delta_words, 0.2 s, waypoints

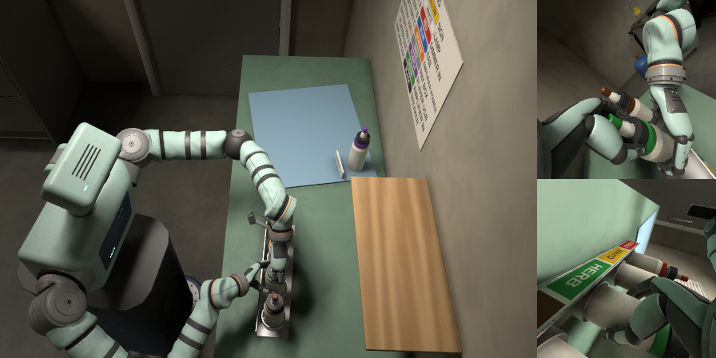R 23 1209 451, 84 53 -12, 13 1 99, 50, tips 15 9 105, 17 71 105, 3 71 105. L 26 1131 451, 0 100 0, -4 0 100, 35, tips 15 -15 104, 21 -65 105, 4 -62 105. Base. Camera 1306, 0 83 55, 100 0 0

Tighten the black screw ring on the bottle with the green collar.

R down 1 ccw 2 close 15t497516498i500489499m500493499 L right 0 cw 1 close 15t495484496i499510498m501507498
